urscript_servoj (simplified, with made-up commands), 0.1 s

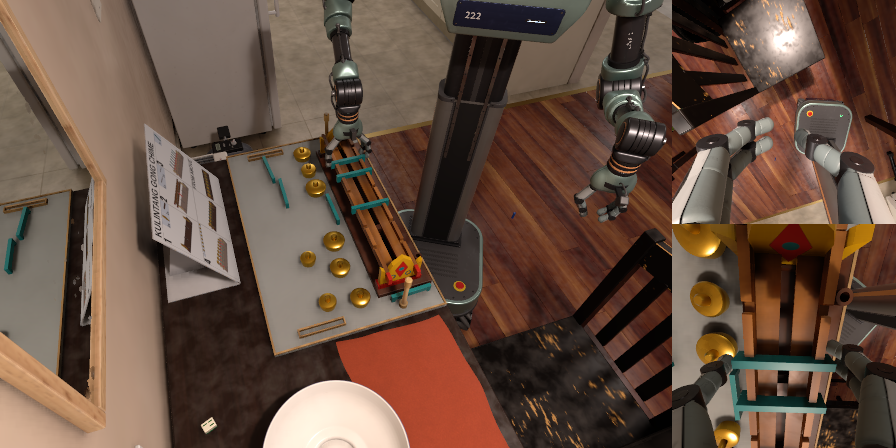R joints -53 38 121 25 -63 -105, 143 -351 848, 1 1 -100, -58 81 0, 104, tips 0 -63 145, 12 53 147, -12 62 145. L joints -12 18 124 17 -110 100, 341 300 968, 0 4 -100, 0 -100 -4, 23, tips 0 20 146, 12 -19 146, -12 -19 147. Torso joints 875. Base. Camera 1174 -163 1800, -62 -13 -77, -21 98 0
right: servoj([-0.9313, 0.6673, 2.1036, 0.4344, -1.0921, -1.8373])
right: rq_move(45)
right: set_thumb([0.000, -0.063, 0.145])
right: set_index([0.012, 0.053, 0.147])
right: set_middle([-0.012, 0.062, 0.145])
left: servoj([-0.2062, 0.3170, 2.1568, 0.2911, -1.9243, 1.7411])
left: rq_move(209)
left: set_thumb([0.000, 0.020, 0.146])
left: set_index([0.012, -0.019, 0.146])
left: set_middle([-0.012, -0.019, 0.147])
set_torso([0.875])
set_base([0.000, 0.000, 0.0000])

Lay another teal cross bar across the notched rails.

right: servoj([-0.9312, 0.6700, 2.1045, 0.4363, -1.0927, -1.8363])
right: rq_move(35)
right: set_thumb([0.000, -0.067, 0.145])
right: set_index([0.012, 0.057, 0.147])
right: set_middle([-0.012, 0.065, 0.145])
left: rq_move(208)
left: set_middle([-0.012, -0.019, 0.146])
set_base([0.000, 0.000, -0.0002])
